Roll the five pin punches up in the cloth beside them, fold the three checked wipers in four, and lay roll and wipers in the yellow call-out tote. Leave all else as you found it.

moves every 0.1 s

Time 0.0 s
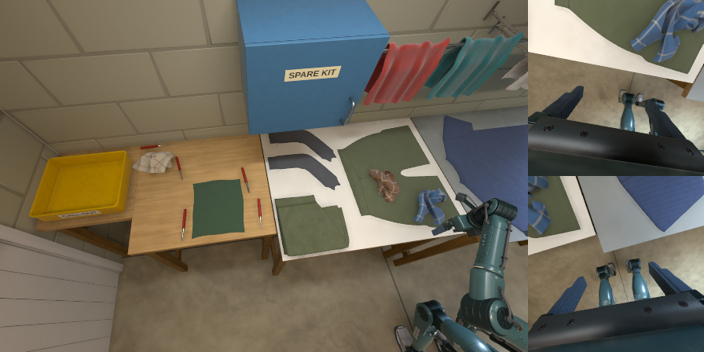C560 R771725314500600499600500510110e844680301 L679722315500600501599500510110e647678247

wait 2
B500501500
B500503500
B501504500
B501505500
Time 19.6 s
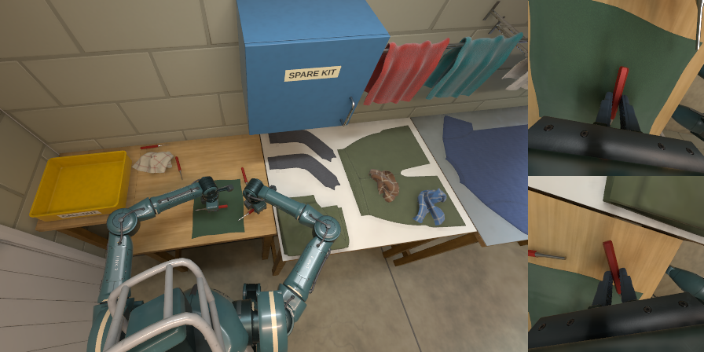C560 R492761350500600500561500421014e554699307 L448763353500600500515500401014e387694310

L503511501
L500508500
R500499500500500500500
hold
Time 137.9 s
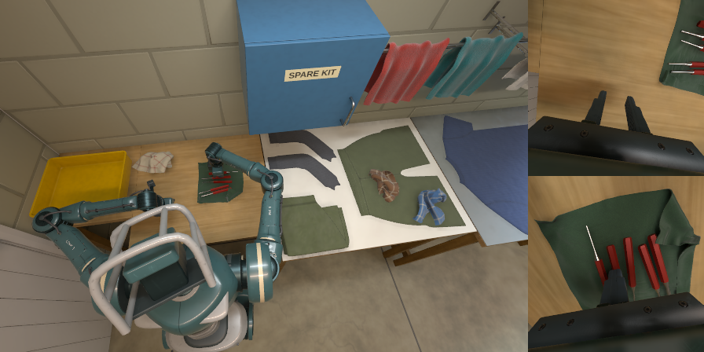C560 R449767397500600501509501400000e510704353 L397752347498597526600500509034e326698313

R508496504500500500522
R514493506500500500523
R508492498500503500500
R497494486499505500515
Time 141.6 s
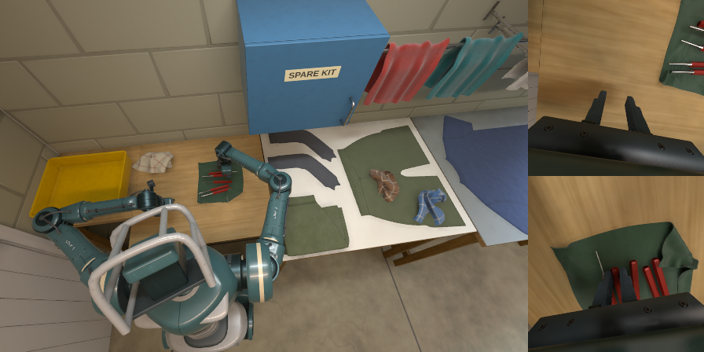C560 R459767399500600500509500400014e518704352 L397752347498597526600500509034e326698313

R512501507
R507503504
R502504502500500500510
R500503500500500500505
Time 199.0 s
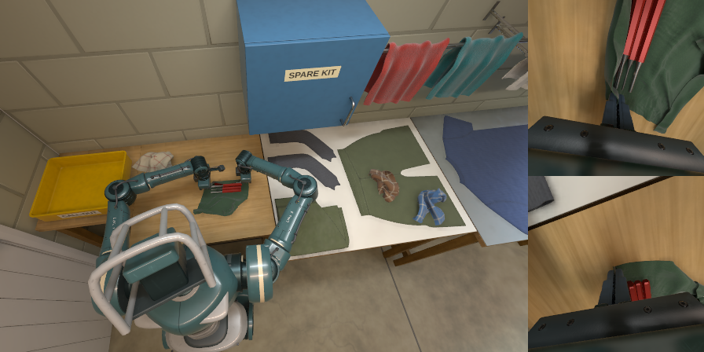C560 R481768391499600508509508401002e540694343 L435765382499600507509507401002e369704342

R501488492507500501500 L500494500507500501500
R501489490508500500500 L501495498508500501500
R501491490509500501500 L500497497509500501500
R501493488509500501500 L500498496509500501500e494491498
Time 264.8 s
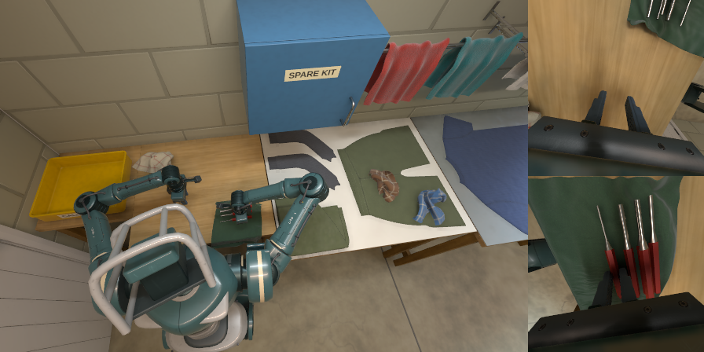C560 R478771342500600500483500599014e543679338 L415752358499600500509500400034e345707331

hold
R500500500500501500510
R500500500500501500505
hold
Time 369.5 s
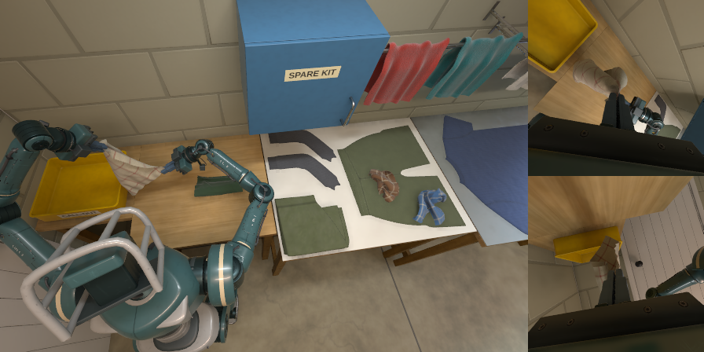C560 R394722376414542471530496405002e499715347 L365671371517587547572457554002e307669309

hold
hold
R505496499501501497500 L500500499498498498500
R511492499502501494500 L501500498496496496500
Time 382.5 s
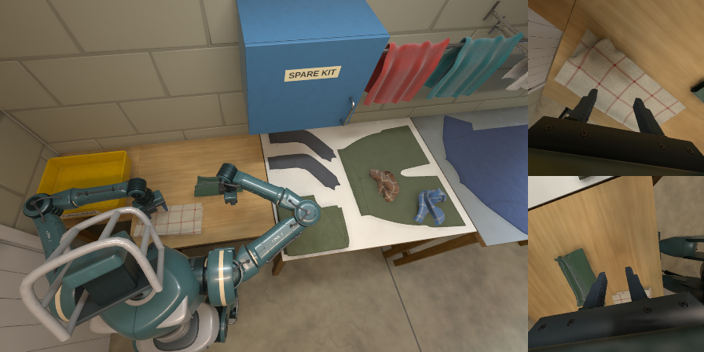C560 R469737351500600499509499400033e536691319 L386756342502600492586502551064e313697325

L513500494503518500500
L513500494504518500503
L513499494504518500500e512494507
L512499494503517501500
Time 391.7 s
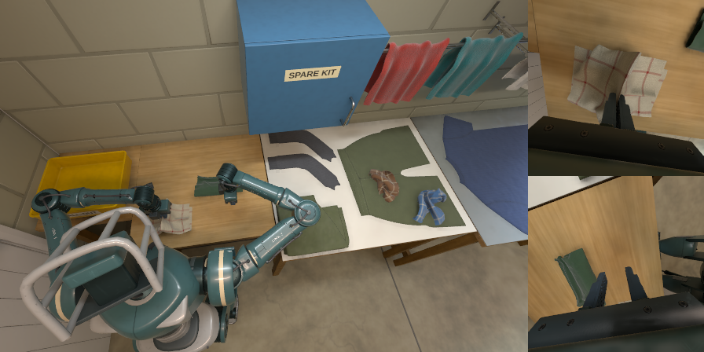C560 R469737351500600499509499400033e536691319 L394755339501600500600499509003e318696329

L499472500
L500472500
L500474500
L499478502
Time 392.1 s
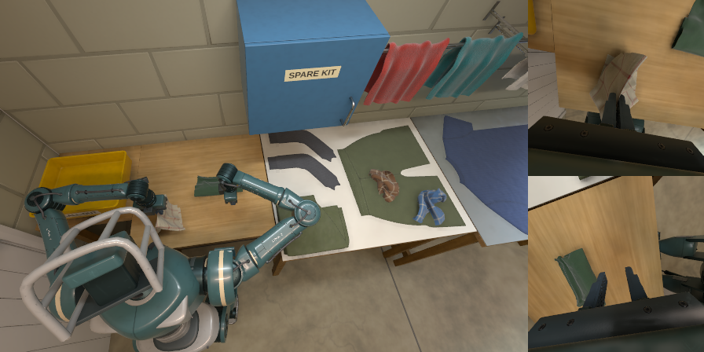C560 R469737351500600499509499400033e536691319 L393744339501600500600499509003e318690328

L497483503
L496484504
L495485504e499490496
L491488509
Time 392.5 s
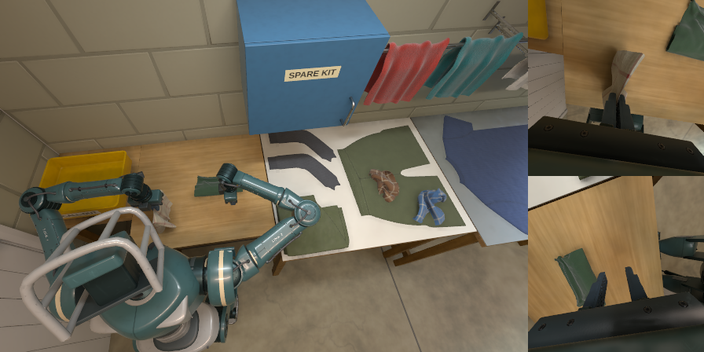C560 R469737351500600499509499400033e536691319 L392736340501600500600499509003e317686326

L486492513
L484493515
L484494516
L482496519
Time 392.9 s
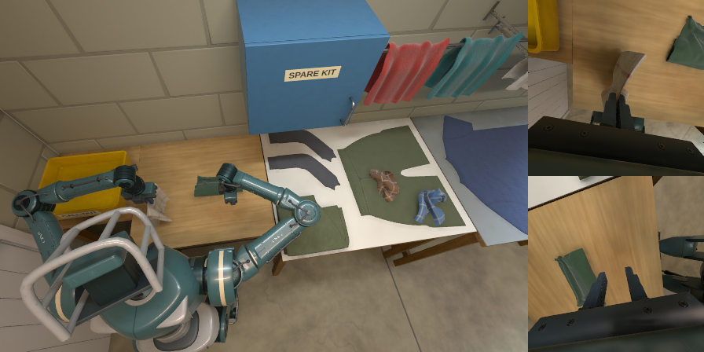C560 R469737351500600499509499400033e536691319 L386733346501600500600499509003e313686323

L478499522
L476501523
L476501524
L477500524
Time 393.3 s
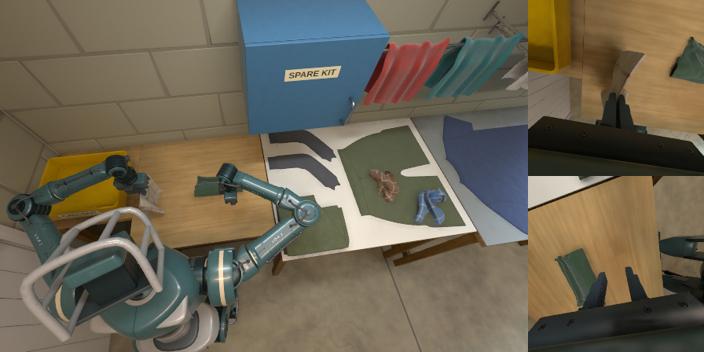C560 R469737351500600499509499400033e536691319 L375732357501600500600499509003e310688321

L477500524
L477500524500500500500
L477501524e498499498
L476501524
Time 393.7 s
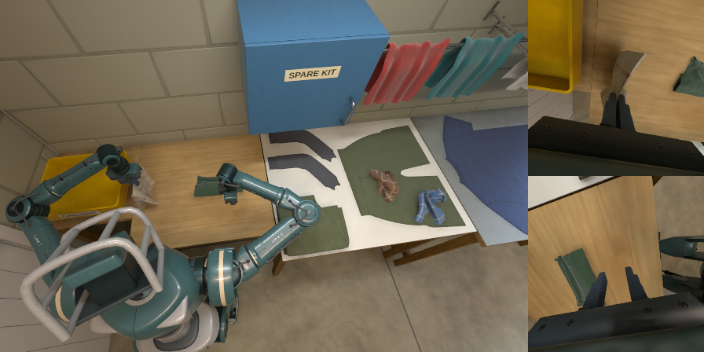C560 R469737351500600499509499400033e536691319 L365732368500600500600500509003e308689319

L477500524500500500500
L476500524
L478500523
L483501517
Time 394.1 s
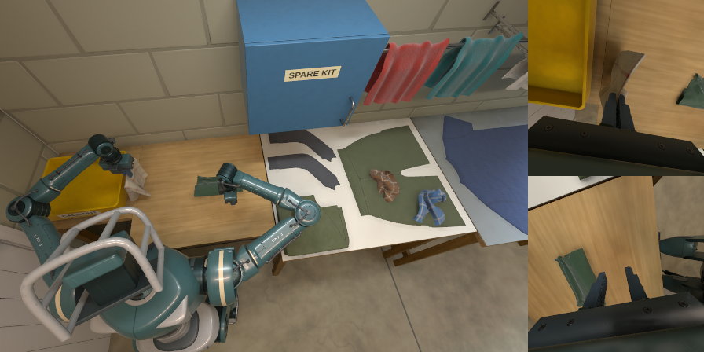C560 R469737351500600499509499400033e536691319 L355732379501600499600499509003e308690320

L488502513
L490503511
L491503510
L491502510
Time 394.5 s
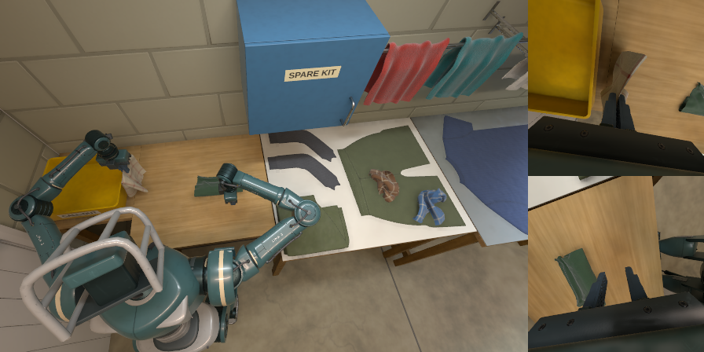C560 R469737351500600499509499400033e537691319 L350734384500600500600500509003e309691321

L491501509
L494501506
hold
hold
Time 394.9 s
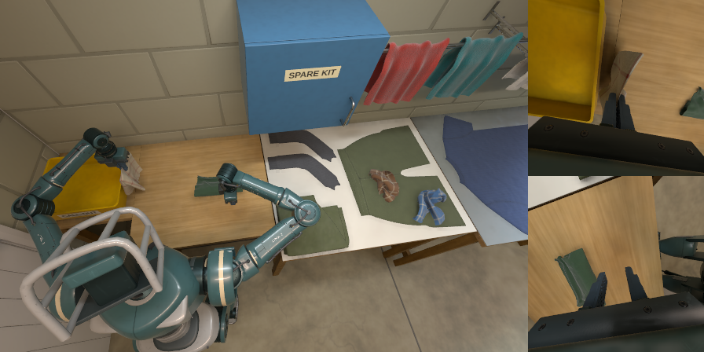C560 R469737351500600499509499400033e536691319 L347734387500600500600500509003e310691322

hold
hold
hold
hold
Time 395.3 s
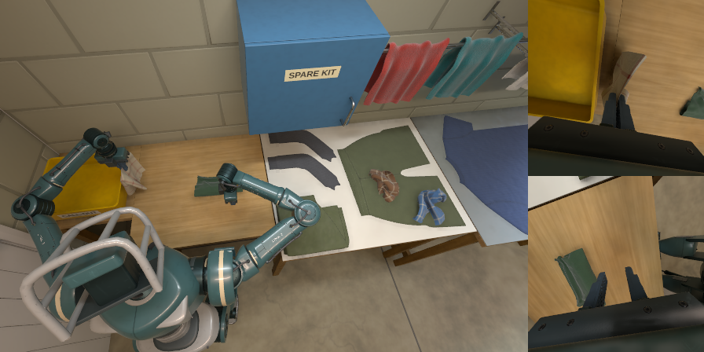C560 R469737351500600499509499400033e536691319 L347734387500600500600500509003e310691322

hold
hold
hold
hold
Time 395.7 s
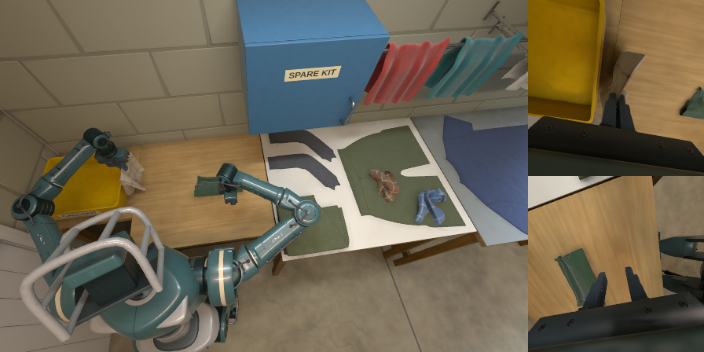C560 R469737351500600499509499400033e536691319 L347734387500600500600500509003e310691322

hold
hold
hold
hold
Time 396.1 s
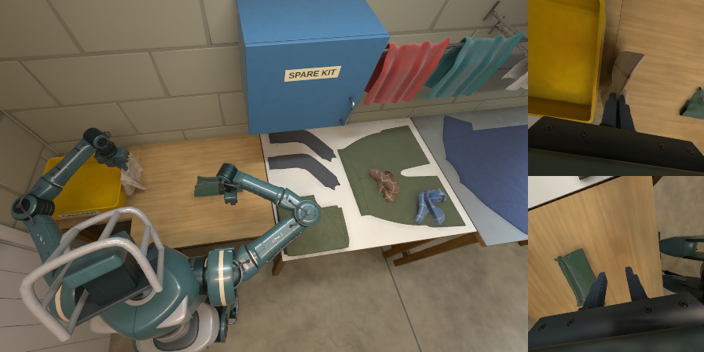C560 R469737351500600499509499400033e536691319 L347734387500600500600500509003e310691322

hold
hold
hold
hold
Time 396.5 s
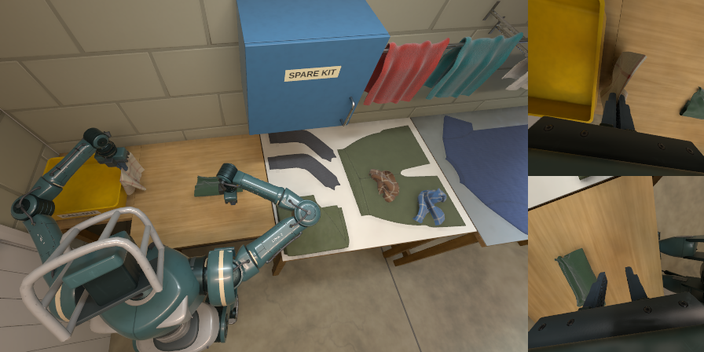C560 R469737351500600499509499400033e536691319 L347734387500600500600500509003e310691322

hold
L505509500
L509518501
L513520502500500501500
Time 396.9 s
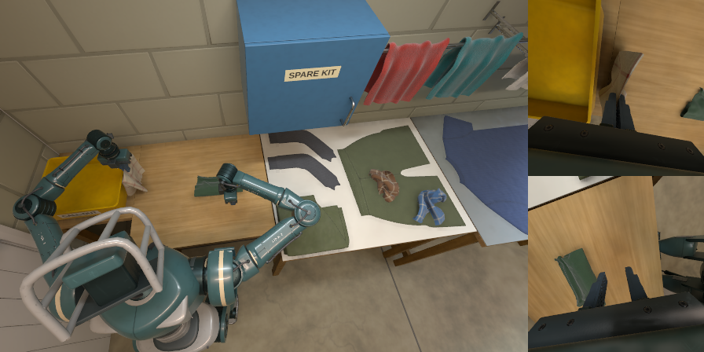C560 R469737351500600499509499400033e536691319 L349738387500600500600500509003e311693322

L515517502500500503500
L518514502500500506500e514499511
L520513502499500507500
L521513502499500508500
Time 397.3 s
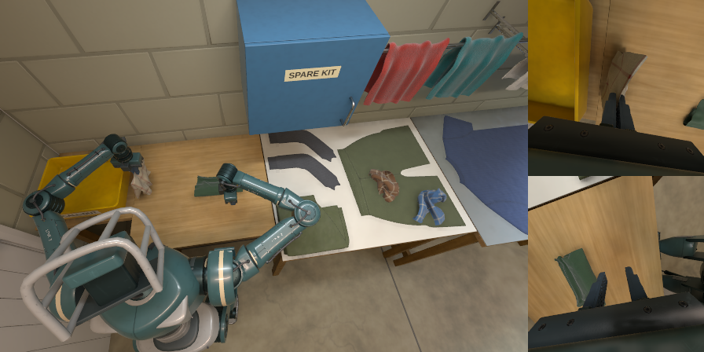C560 R469737351500600499509499400033e536691319 L357745387492600499599508509003e316694327

L521514503499500508500
L522514503499500510500
L522514503499500511500
L523515502499500512500
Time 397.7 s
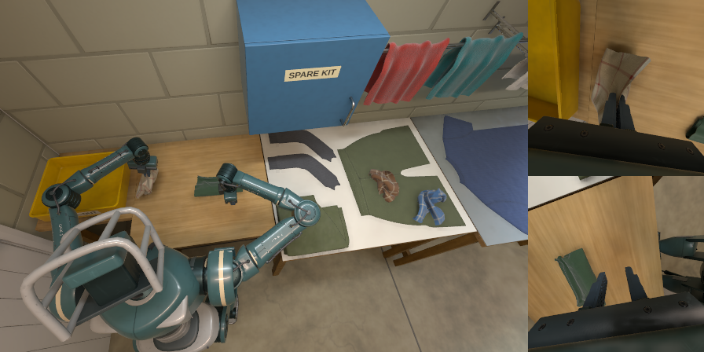C560 R469737351500600499509499400033e536691319 L367751388478597497597522509003e328695334

L521516502499500513500
L520517502499500514500
L520518503499500514500
L518517503499501514500
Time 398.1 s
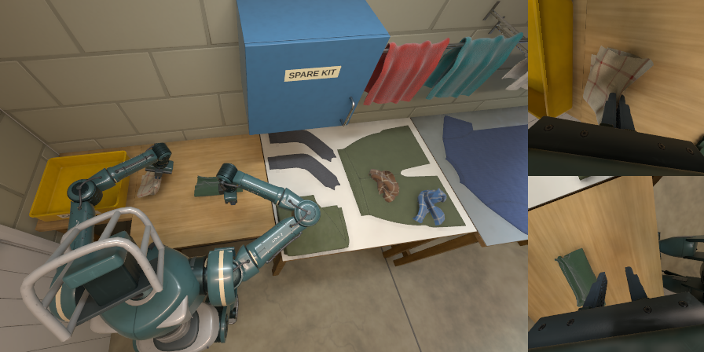C560 R469737351500600499509499400033e536691319 L376759389458591496590542509003e345698340

L517517502499501514500
L515516502499500512500
L514514501499500511500
L512512501499500510500
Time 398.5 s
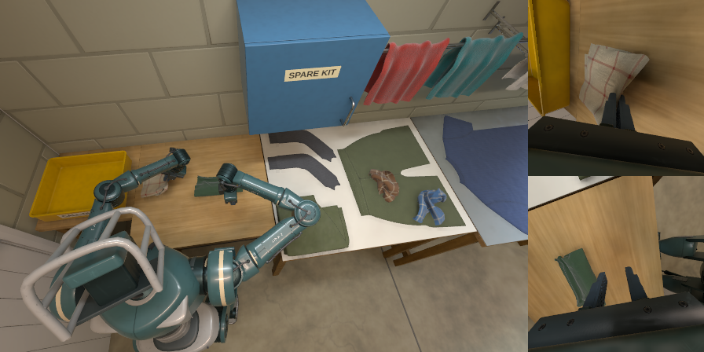C560 R469737351500600499509499400033e536691319 L383766390442581494581558508003e362704341

L510509501499500508500
L505505501
hold
L500500500
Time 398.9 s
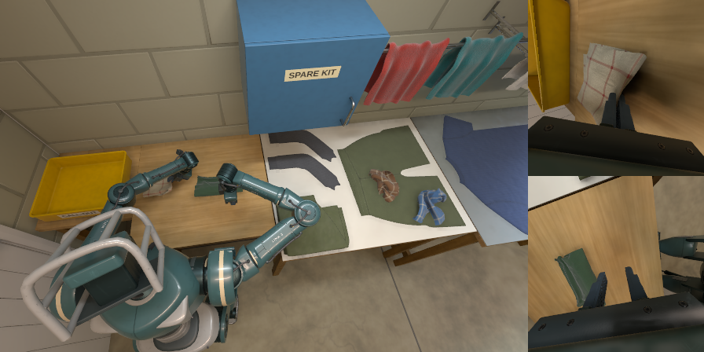C560 R469737351500600499509499400033e536691319 L385768390436577494577564507003e370707341

hold
hold
hold
L500499500500500500510
L500499500500500500517
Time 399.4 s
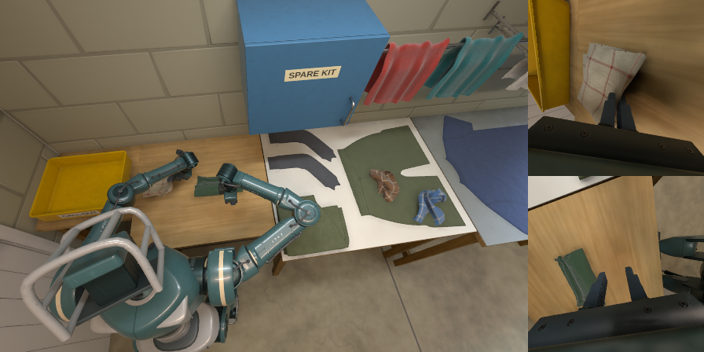C560 R469737351500600499509499400033e536691319 L385768390437577494577564507010e369707341

L500499500
hold
L500499500
L501499500
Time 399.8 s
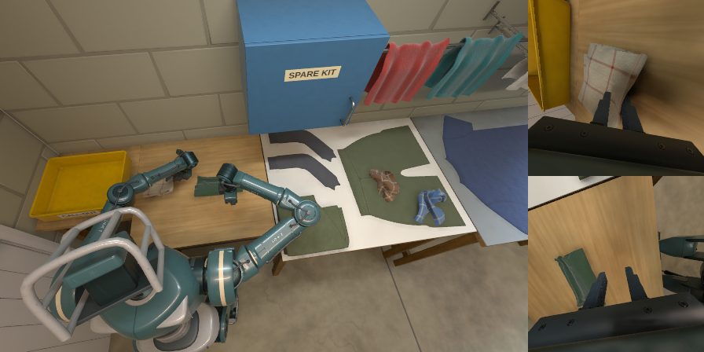C560 R469737351500600499509499400033e536691319 L385768390437577494577564507020e369707341

L505498501
L511498501500500500503
L513497501
L514496501
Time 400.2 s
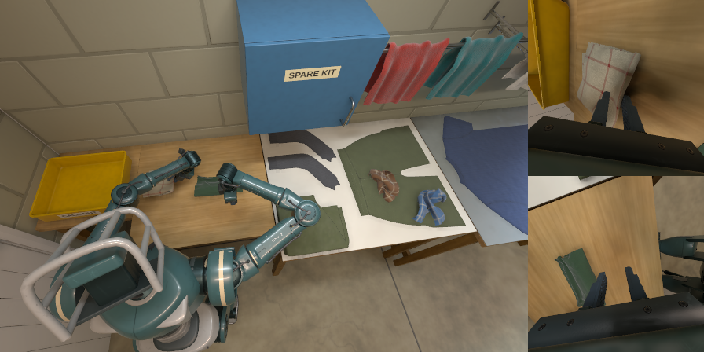C560 R469737351500600499509499400033e536691319 L388767390437577494577564507023e374707340

L518491502
L523485502
L519480499501500496500e508485498
L511478494501500491503
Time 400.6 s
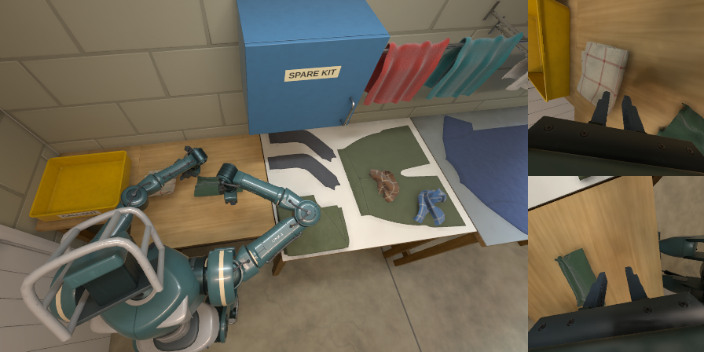C560 R469737351500600499509499400033e536691319 L397762391437578494577563507023e382705338

L506476493501500489500
L506476491501500488500
L503479483502500486500e457474503
L497484475502500484505e447471500
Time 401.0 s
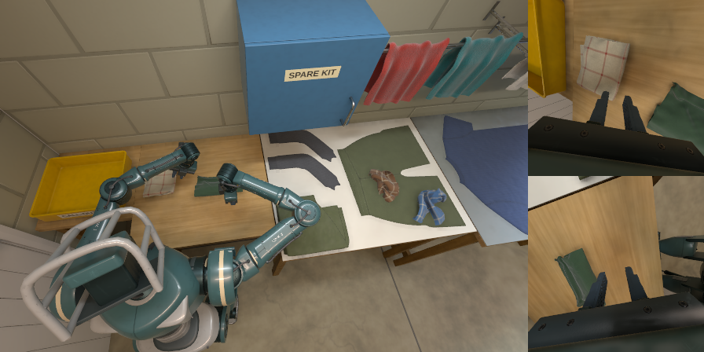C560 R469737351500600499509499400033e537691319 L400751386454589496588546508026e367694341

L493486470501500483500e443476495
Re500496499 L494485470501500482500
L494485470501499483500
L494485470501499483504
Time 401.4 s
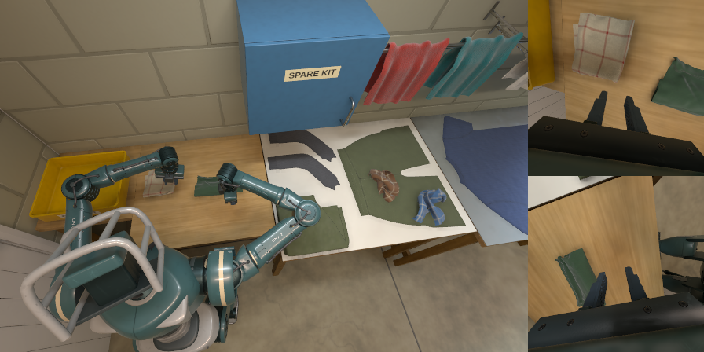C560 R469737352500600499509500400033e537690319 L398745375475597498597525509031e343687338

L494485470501500483500
L495485473501500484500
L497491483500500490500
hold
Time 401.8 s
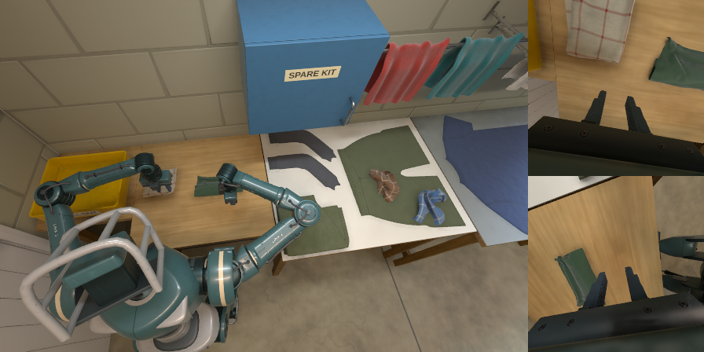C560 R469737351500600499509500400033e537690319 L395738362500600500600500509035e326687332

hold
hold
hold
B496497500
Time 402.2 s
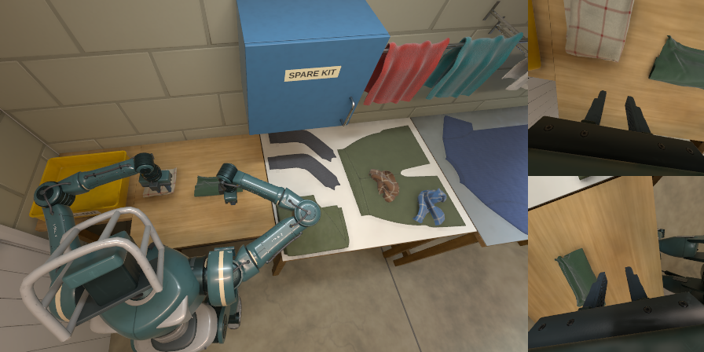C560 R469737351500600499509499400033e537690319 L395738362500600500600500509035e326687332

L500500500 B490492500
R501500499501500500500 B483487500
B476481500
B469476501
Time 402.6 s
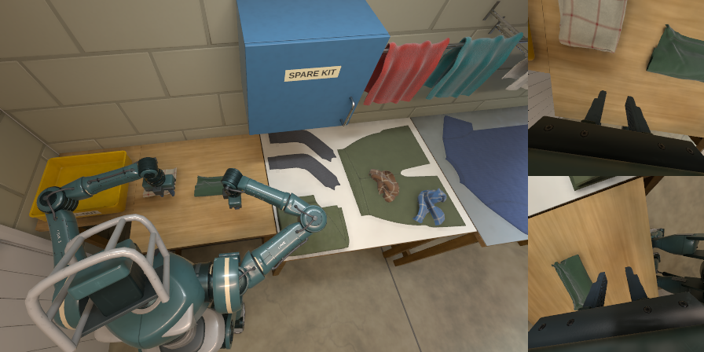C560 R475737345500600500509500400033e542690312 L401738356500600499600500509035e332687325

B464472501
B461470501
B457467501
B455465501
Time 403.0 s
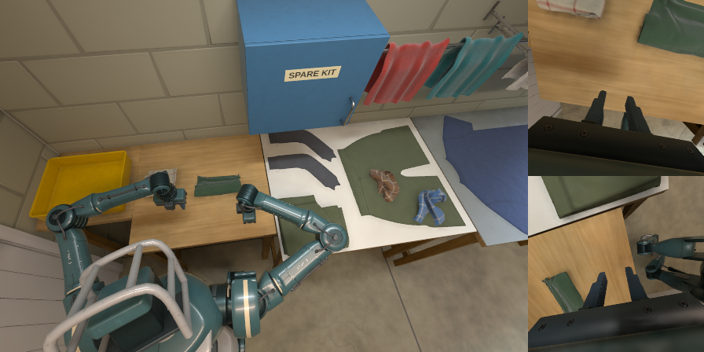C560 R490737330500600500510500400033e557690297 L416738340500600499600500509035e347687309

B454464500
B454464500
B455466501
B458468501
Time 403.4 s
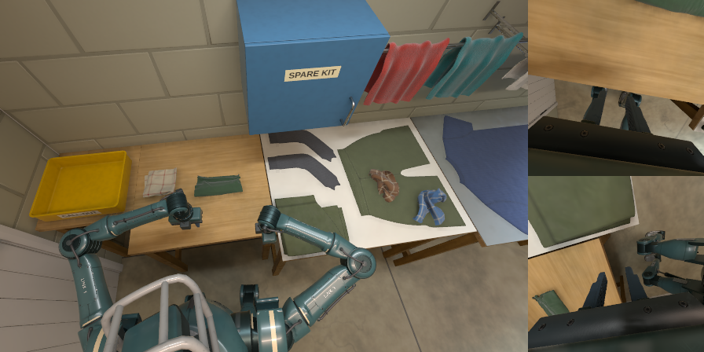C560 R507737311500600500510500400033e574690278 L433738321500600500600500510035e364687291

B461470501
B466474500
B471478500
B477482500
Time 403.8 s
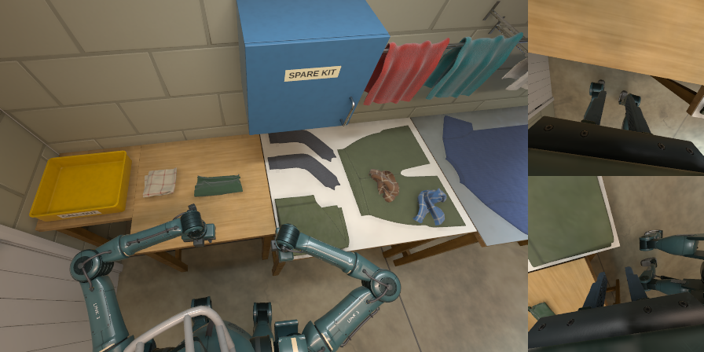C560 R520737296500600500510500400033e588690264 L446738307500600500600500510035e377687276

B484487501
B491493501
B497497500
B500498500
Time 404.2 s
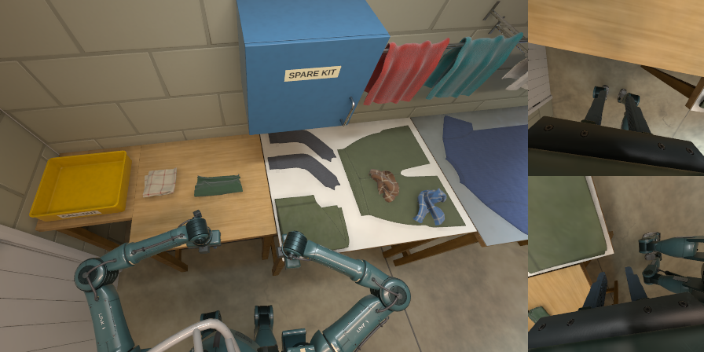C560 R524737292500600500510500400033e592690260 L450738302500600500600500510035e382687272

B501496500
B500492500
B500489500
B500486500
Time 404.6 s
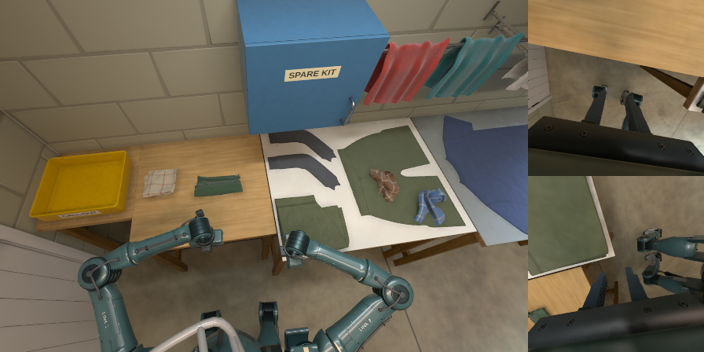C560 R527737293500600500510500400033e595690261 L453738303500600500600500510035e384687272

B500483500
B499481500
B499479500
B500477500
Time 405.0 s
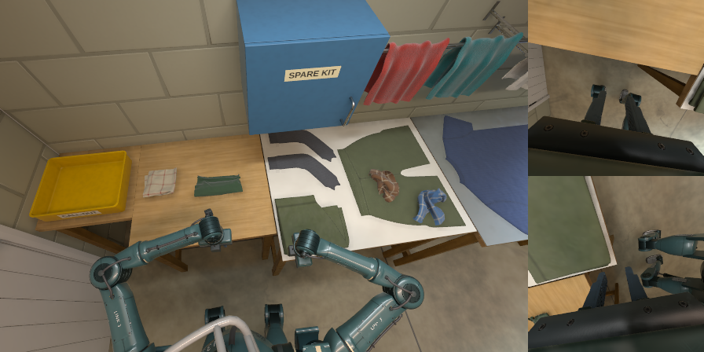C560 R535737293500600500510500400033e603690261 L461738304500600500600500510035e393687273

B500474500
B500472500
B500470500
B500468500
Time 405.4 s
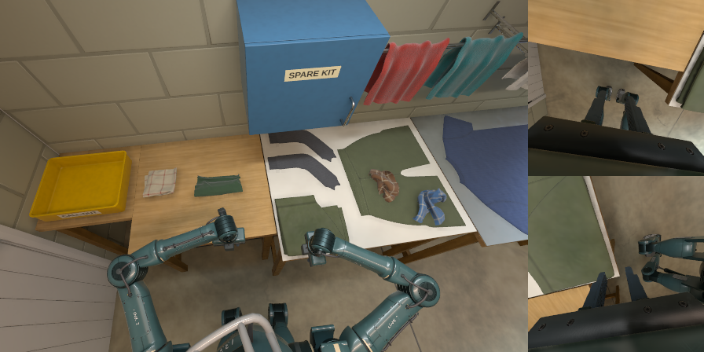C560 R546737295500600500510500400033e615690263 L472738305500600500600500510035e405687274

B500467500
B500466499
B500464500
B500463500
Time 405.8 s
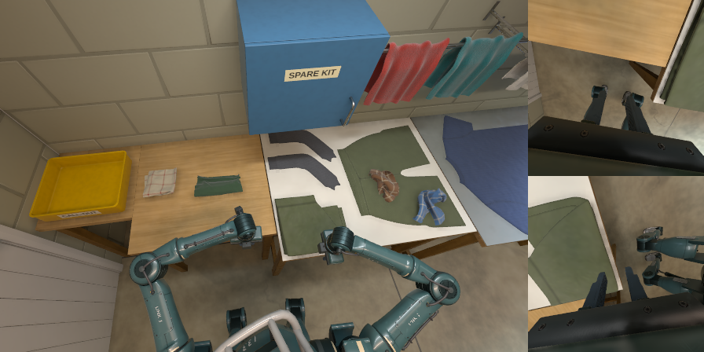C560 R563737296500600500510500400033e630690264 L489738307500600500600500510035e420687276

B500462500
B500462500
B500461500
B500461500
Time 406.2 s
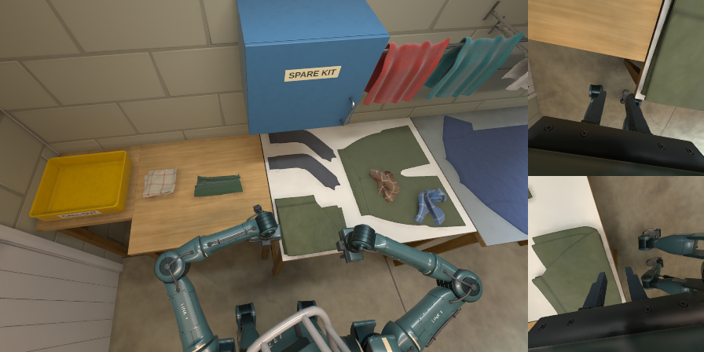C560 R579737298500600500510500400033e647690266 L506738308500600500600500510035e437687277

B500460500
B500461500
B500461500
B500462500
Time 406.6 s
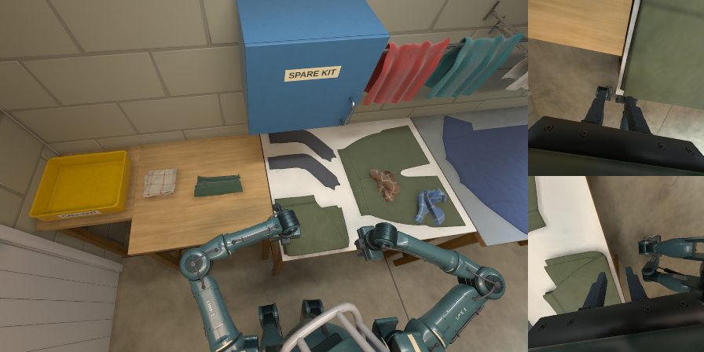C560 R597737300500600500510500400033e664690267 L523738310500600500600500510035e454687279

B500463500
B500464500
B500465500
B500467500
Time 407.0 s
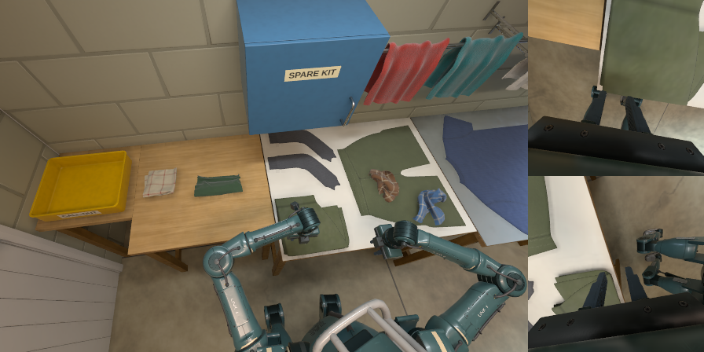C560 R613737301500600500510500400033e680690269 L539738311500600500600500510035e470687281

B500468500
B500470500
B500471500
B500474500
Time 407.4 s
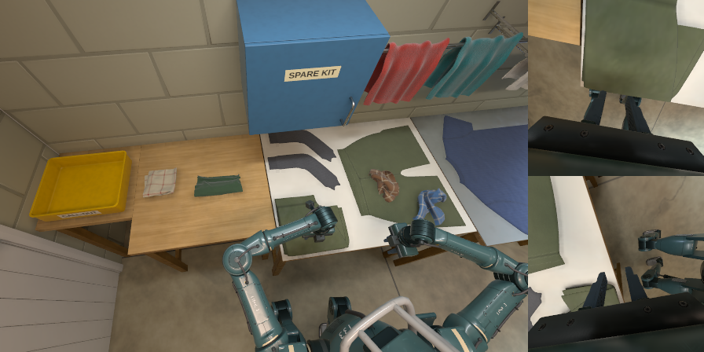C560 R626737302500600500510500400033e694690270 L552738313500600500600500510035e483687282

B500476500
B500479500
B500481500
B500483499
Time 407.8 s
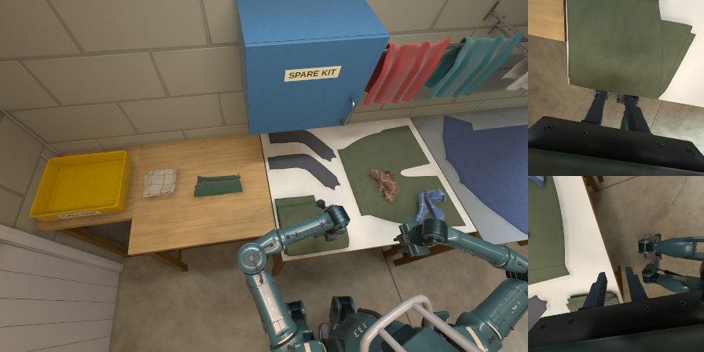C560 R635737303500600500510500400033e703690271 L561738314500600500600500510035e493687283

B500486500
B500489500
B500492500
B500495500
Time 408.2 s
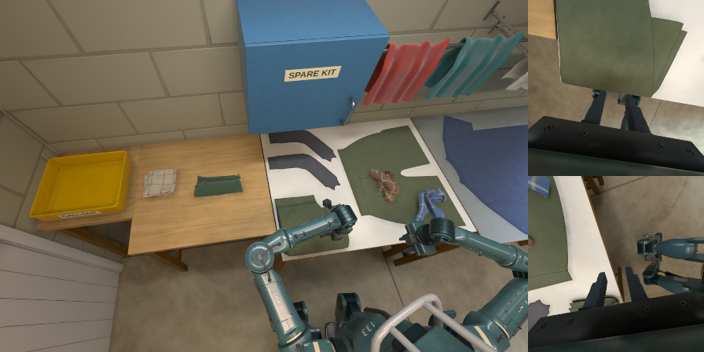C560 R641737304500600500510500400033e708690271 L567738314500600500600500510035e498687283

B500497500
B500498500
B501496500
B503491500
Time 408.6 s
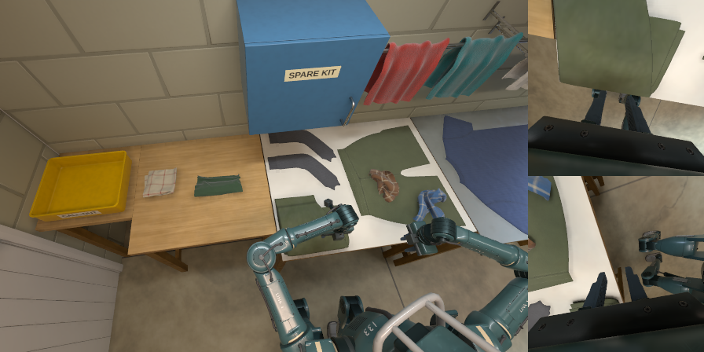C560 R642737304500600500510500400033e710690272 L568738314500600500600500510035e499687284

B505487500
B506483500
B507479500
B508476500
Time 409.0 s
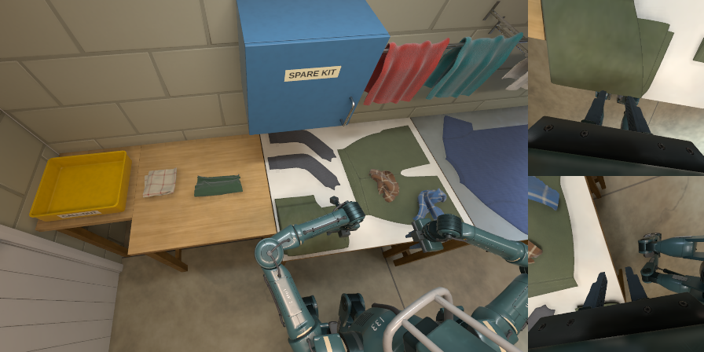C560 R649737307500600500510500400033e717690275 L575738318500600500600500510035e506687287

B509473500
B510470500
B510468500
B511466500
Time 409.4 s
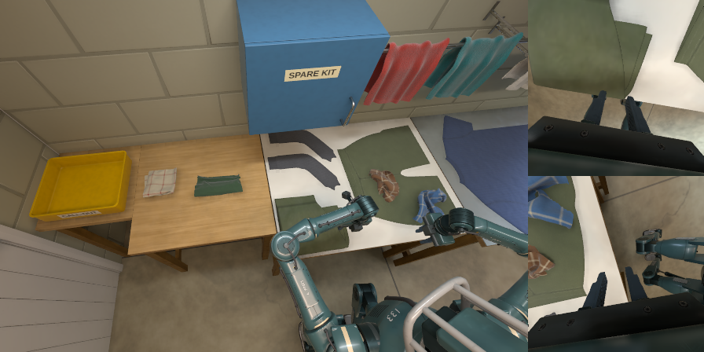C560 R660737312500600500510500400033e729690280 L586738322500600500600500510035e519687292

B512465500
B512464500
B512463500
B513462500
